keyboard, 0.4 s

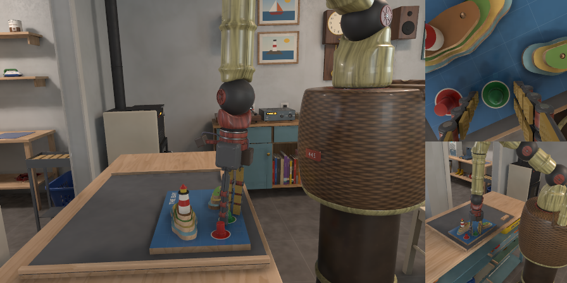R 28 322 682, -8 100 3, 36 0 93, 53. Base. Camera 368, -1 21 98, 100 3 0

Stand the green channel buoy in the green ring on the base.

> d1 r35 i1 j3
